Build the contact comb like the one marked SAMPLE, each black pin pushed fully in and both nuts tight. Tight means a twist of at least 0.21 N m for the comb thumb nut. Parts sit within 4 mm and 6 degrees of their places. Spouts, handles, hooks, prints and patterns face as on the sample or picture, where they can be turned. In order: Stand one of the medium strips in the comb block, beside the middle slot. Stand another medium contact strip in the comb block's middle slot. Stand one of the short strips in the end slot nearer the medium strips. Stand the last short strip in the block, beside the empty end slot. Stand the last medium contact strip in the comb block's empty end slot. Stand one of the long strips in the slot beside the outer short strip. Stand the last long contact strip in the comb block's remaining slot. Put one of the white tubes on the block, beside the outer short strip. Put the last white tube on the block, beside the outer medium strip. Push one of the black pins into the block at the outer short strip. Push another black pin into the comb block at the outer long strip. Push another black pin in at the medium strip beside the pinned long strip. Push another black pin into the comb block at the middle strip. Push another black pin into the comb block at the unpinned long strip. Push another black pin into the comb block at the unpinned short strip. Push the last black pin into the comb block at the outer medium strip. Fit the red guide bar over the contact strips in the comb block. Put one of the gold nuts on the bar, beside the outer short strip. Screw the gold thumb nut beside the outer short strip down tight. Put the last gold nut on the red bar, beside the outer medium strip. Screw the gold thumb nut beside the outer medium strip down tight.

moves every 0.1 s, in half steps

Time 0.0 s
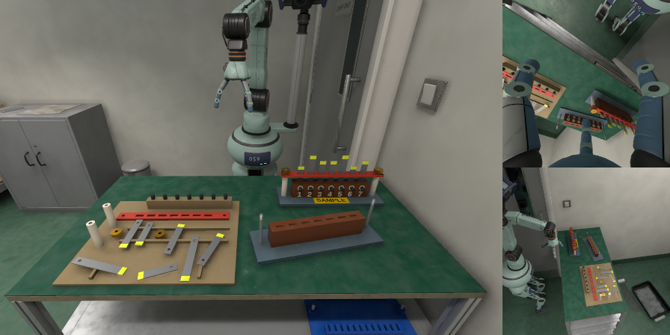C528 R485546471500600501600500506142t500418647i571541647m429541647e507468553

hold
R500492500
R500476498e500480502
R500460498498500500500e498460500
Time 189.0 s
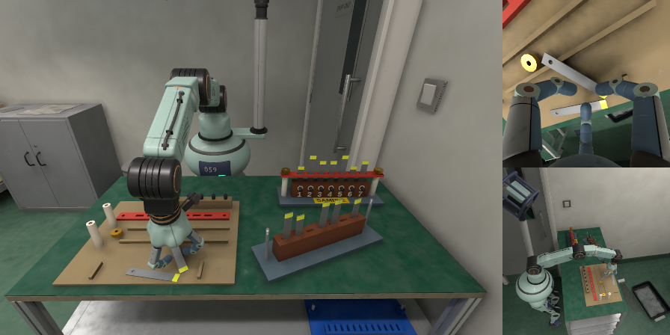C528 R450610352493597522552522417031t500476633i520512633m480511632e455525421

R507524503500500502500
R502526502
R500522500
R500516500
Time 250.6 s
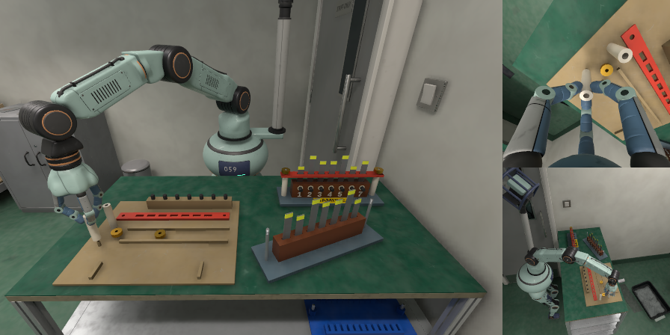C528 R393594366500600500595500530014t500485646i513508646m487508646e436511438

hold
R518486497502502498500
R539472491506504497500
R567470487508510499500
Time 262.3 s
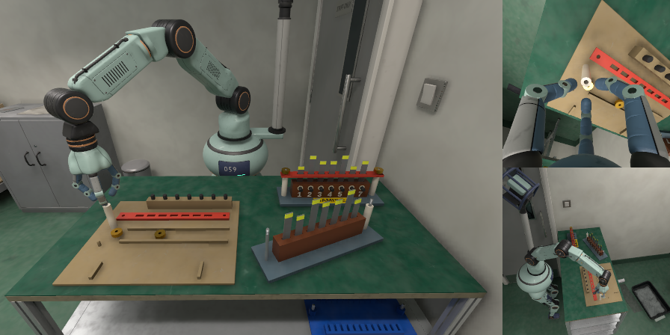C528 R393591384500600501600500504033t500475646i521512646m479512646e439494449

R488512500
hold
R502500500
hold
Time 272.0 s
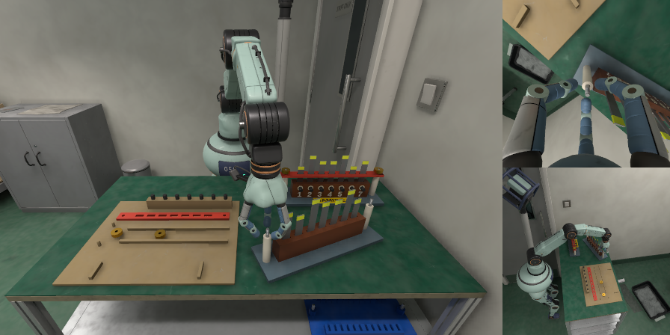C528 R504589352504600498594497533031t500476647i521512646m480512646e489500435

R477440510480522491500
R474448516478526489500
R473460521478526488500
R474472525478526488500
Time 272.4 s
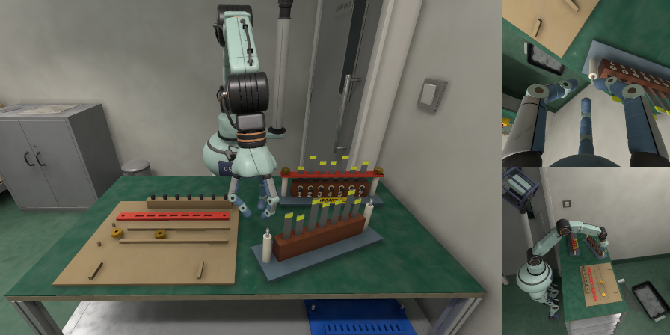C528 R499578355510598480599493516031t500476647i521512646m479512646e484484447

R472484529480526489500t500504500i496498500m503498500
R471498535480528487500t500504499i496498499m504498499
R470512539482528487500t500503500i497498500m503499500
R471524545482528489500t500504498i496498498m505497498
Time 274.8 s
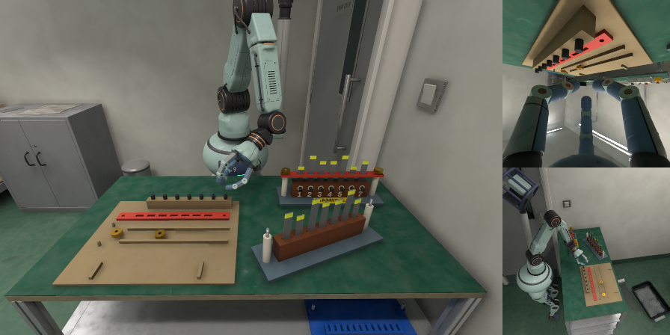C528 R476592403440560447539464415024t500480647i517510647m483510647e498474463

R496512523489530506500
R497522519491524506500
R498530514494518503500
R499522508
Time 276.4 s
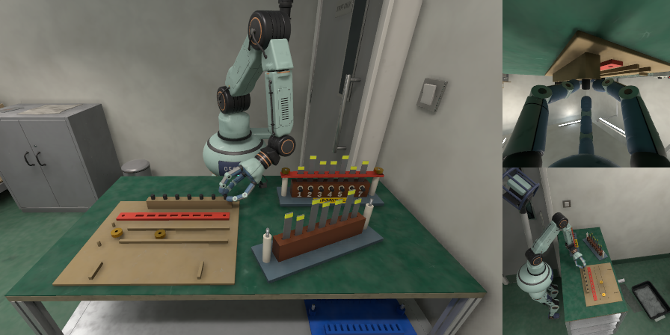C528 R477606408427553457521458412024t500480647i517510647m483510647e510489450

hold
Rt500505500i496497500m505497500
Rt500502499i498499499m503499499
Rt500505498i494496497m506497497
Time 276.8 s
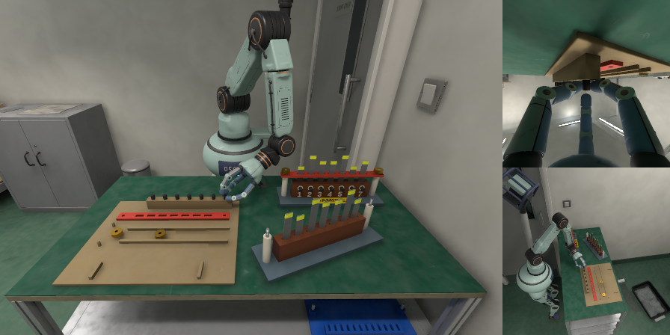C528 R477606408427553457521458412014t500485647i514508647m487507647e510489450

Rt500506497i493496496m506496496
R500498500t500504499i495496498m504497498
R500492500t500504498m502499499
R500484500i496496498
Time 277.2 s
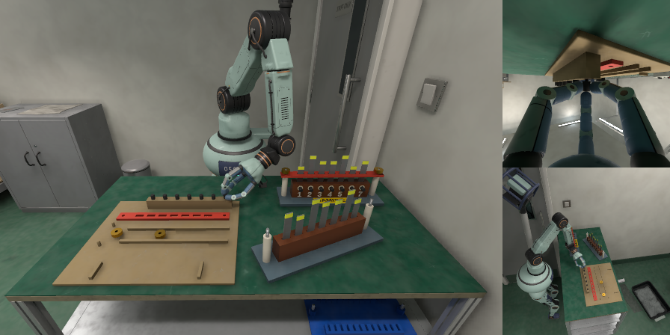C528 R477605408427553457521458412008t500486646i512508646m492504644e510488451

R500476500i495495497m501500500
R500470500
R500464500
R500460500
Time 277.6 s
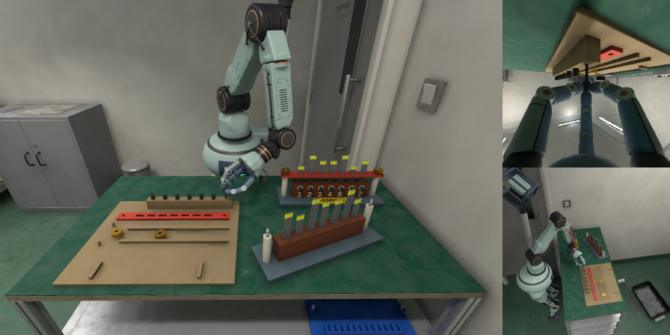C528 R477599408427553457521458412008t500486646i511508646m493504644e507483455

R500474500t500504499i495494497m501499500
R500492500
hold
hold
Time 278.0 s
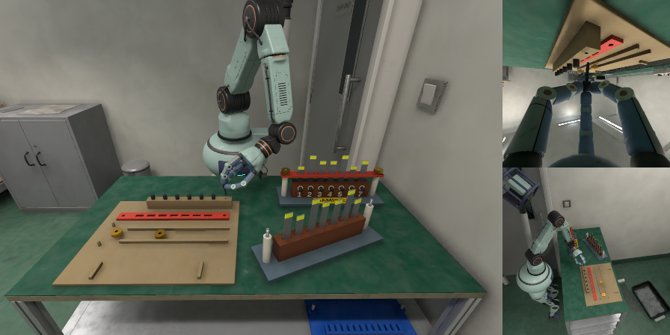C528 R477595408427553457521458412007t500486646i511508646m493504644e506480457

R500494500499504492500
R500488498496508487500
R500492498492512479500i497494498
R502500498489514473500
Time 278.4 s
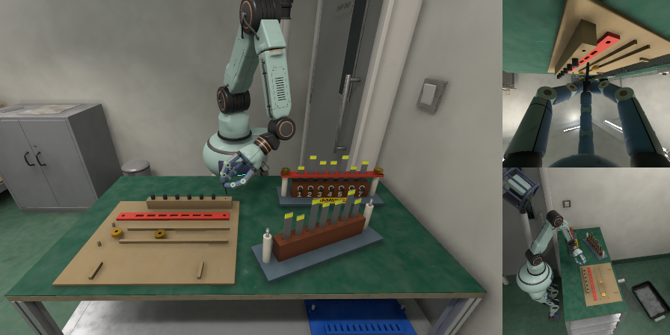C528 R477594407430559459512453412007t500486647i511508646m493503644e503477460

R506502497489516471500m500501500
R508502497489518471500m499501500
R512504496489518469500t500504498
R515504495489518469500i497495497
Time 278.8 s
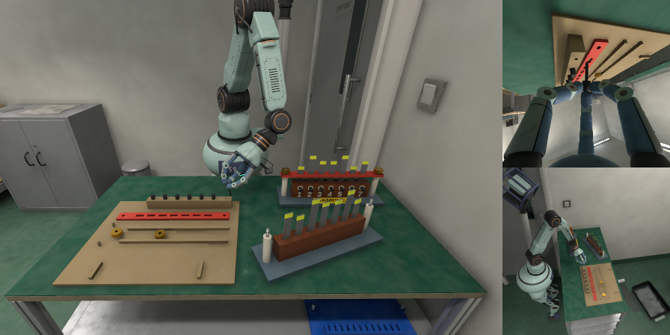C528 R479595407439570462489446417008t500486647i512507646m493504644e498474464

R517504495489518469500
R523506494487518472500t500505498i496494497m501499500
R530508495487518472500
R536510494489518469500i495494497m501499499
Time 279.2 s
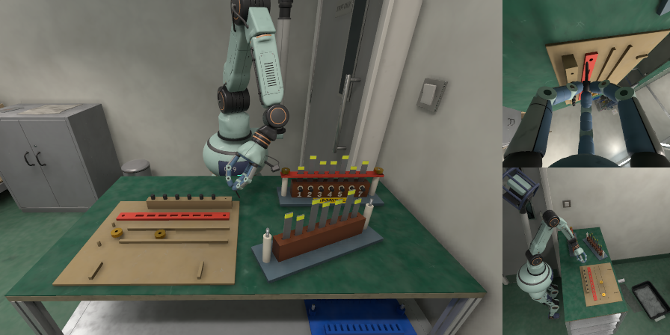C528 R484596406449578463469443424008t500486646i512507646m493504644e496471466

R539510493489520469500
R543512491489520469500
R545512490489518471500
R549512492491518469500
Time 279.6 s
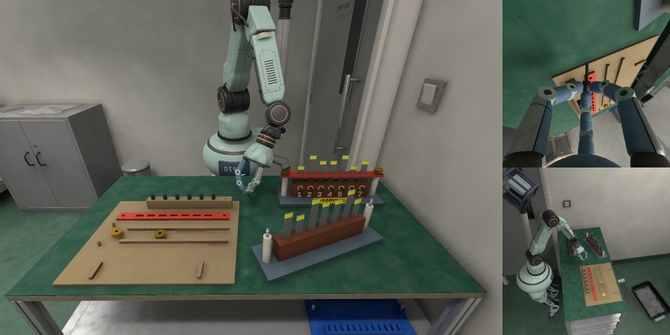C528 R494599404464585463443448436007t500486646i512507646m494503643e496471466

R551510491491518469500
R551508489491518469500
R551508489493518469500
R551508491495518470500
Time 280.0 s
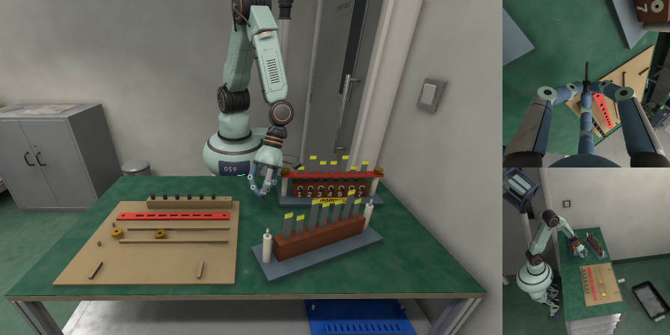C528 R506601402479590462424460449007t500486646i512507646m494503643e497471466

R551508491495518470500
R551506491495520468500
R549504492497520468500
R551504491499520468500
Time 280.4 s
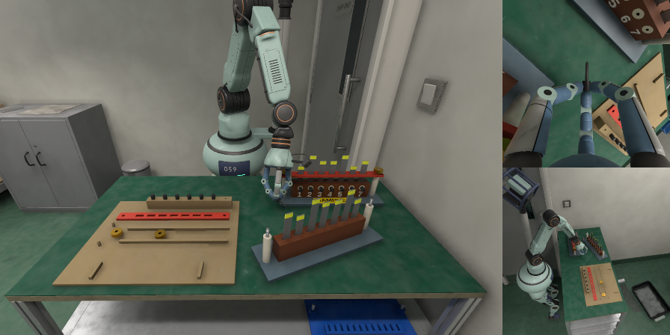C528 R518602400494592461410478462007t500486646i512507646m494503643e498472466

R551504489499520470500
R553502487499520470500
R555502487499520470500
R557504487501518469500
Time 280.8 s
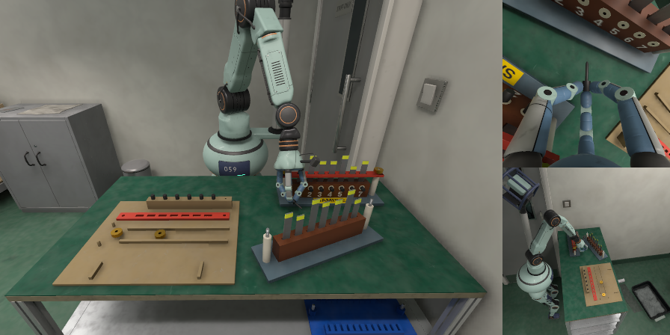C528 R530603397509591460403500477007t500486646i512507646m494503643e500474464

R561504486503518467500
R562502486503518467500
R561502488503518467500
R560502492505518467500
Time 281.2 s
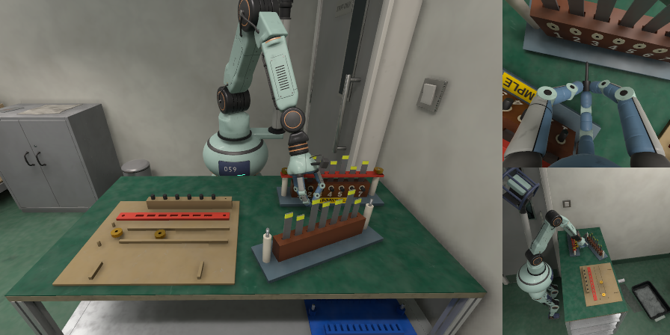C528 R543603395524589460403521489007t500486646i512507646m494503643e502477461

R554500497507516468500t500505497i496494497
R547500502509516468500
R543500505511516468500
R537504506510514472500
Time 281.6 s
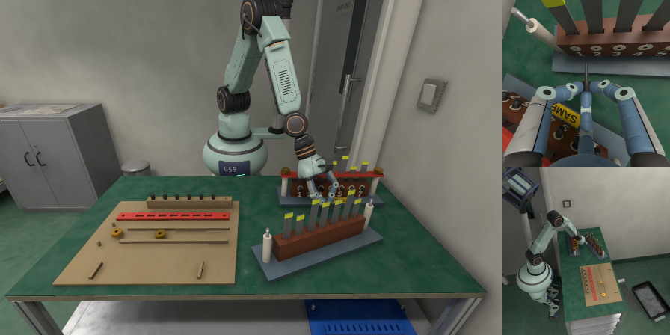C528 R556603395541583462412547505007t500487646i512507646m494503643e504479459

R529512505509510478500
R519518503505508483500
R510514500
hold
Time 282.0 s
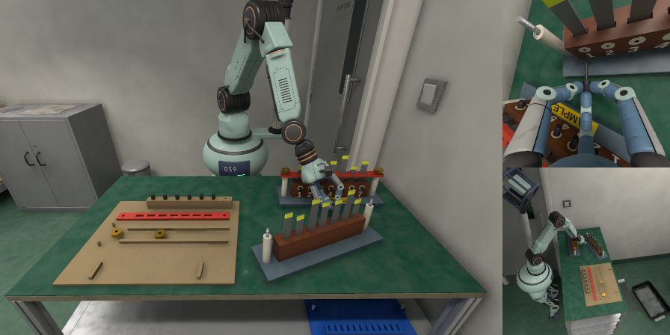C528 R561606395549579462419557513007t500486646i512507646m494503643e506482456

hold
hold
R506500489502498500500
R512500478502496500500
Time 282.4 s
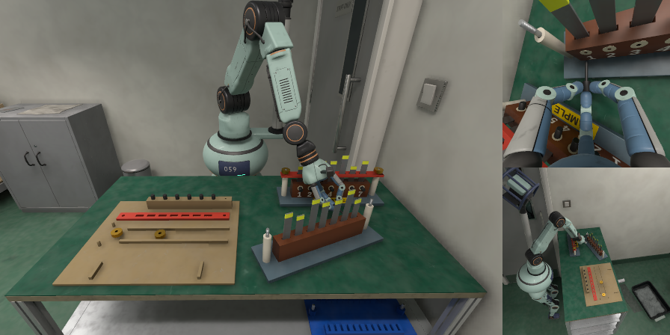C528 R562605394550579464419557512007t500487646i512507646m494503643e506482455

R511500480
R506500489
R503500493
R501500494
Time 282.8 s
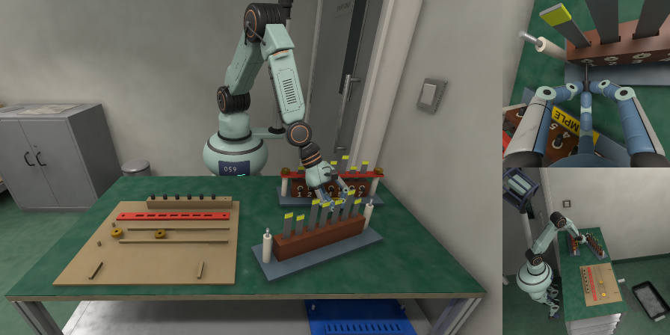C528 R563606392550579464419557512007t500487646i512507646m494503643e507484454

R501500494
R503498493
R503498493
R503500493i497493497
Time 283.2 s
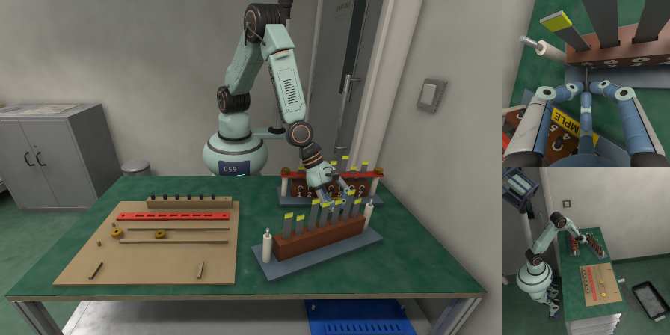C528 R563605390550579464419557512007t500487646i511508646m494503643e507484454

hold
R501500496
hold
hold
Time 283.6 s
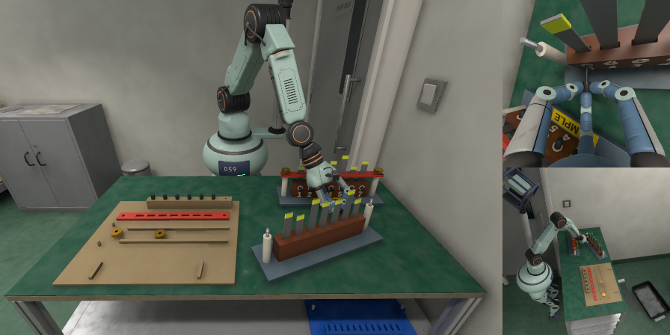C528 R563605390550579464419557512007t500487646i511508646m493504643e507484453

Rt500506498i496492497m503499499
R502502498t500508497i493489495m506497497
Rm507497496
R501502496i492489494
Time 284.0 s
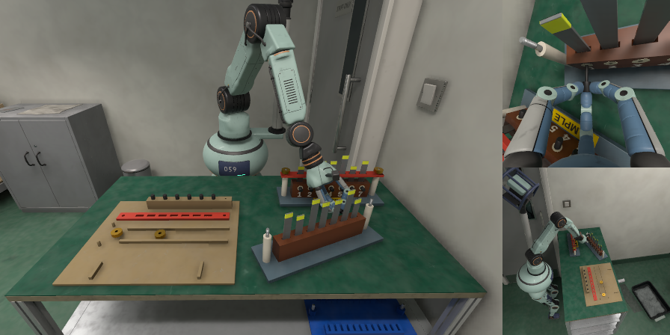C528 R563606390550579464419557512006t500487646i511507646m495503643e507484453

hold
R503502493
R504502489
R506502487
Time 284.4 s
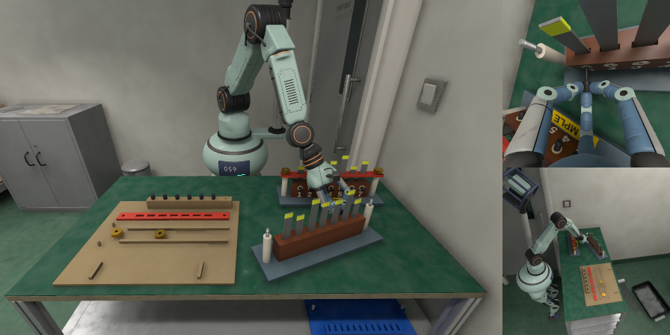C528 R564606389550579464418557512005t500488646i511508646m495503643e507485453

R506500485
R506500485
R507502483
R507502483
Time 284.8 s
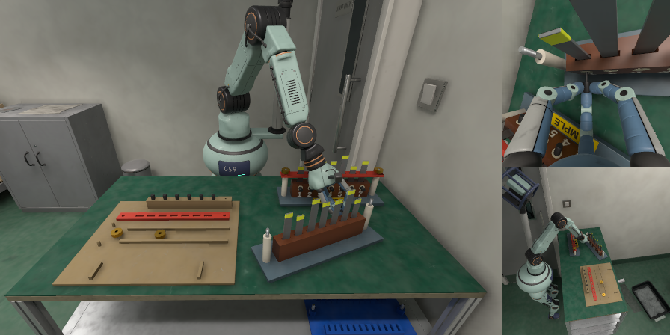C528 R565606388550579465418557512005t500488646i511508646m495504643e507486452

R505500483
R505500483i493488494
R507500483
R507500483
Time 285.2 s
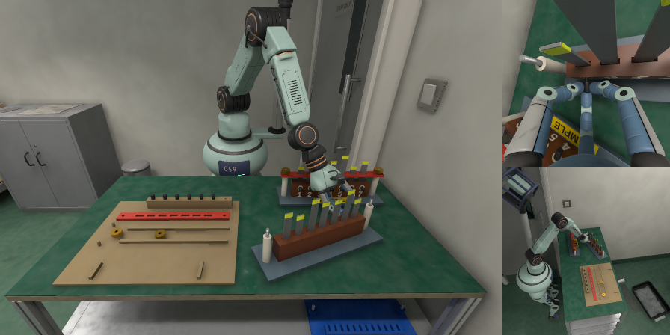C528 R565605385550579465418557512005t500488646i511508646m495504643e507486451

R506502485
R506502485
R505500483498502498500
R506500485i494488495
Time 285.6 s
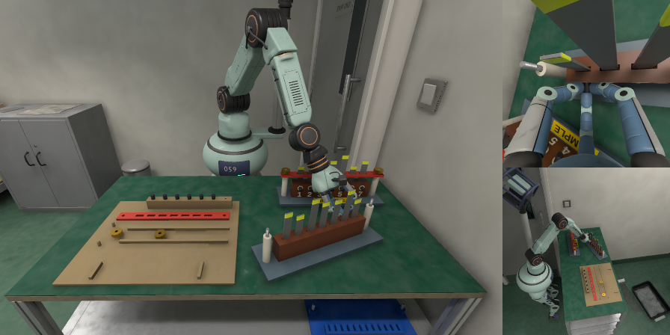C528 R566605384550579464419557512005t500488646i510508646m494504643e508487451

R504502487
R504502489500500500500
hold
hold
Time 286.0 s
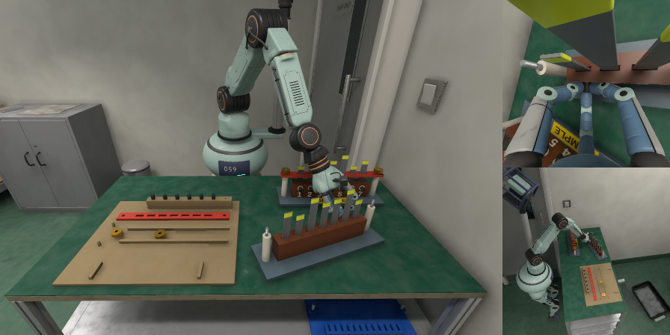C528 R566605383550579464419557512005t500487646i510508646m494503643e508487450

hold
hold
hold
hold
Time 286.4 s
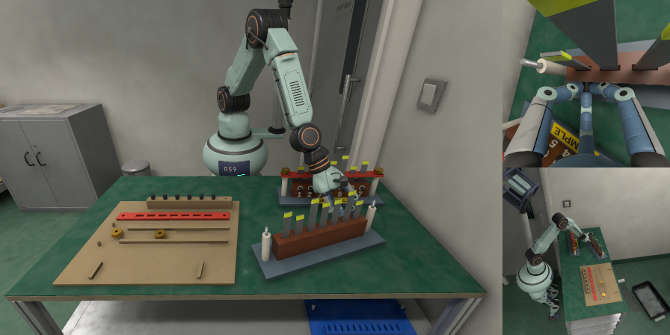C528 R566606383550579464419557512005t500487646i511508646m495503642e508488450

Rt499508496m507497496
hold
hold
hold
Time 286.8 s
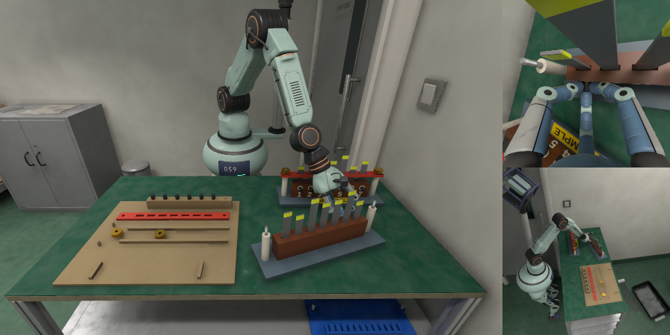C528 R567606383550579464419557512005t500487646i511507646m495503642e508488450

hold
hold
R498500500
R497500505t499507496i496491496m504498497
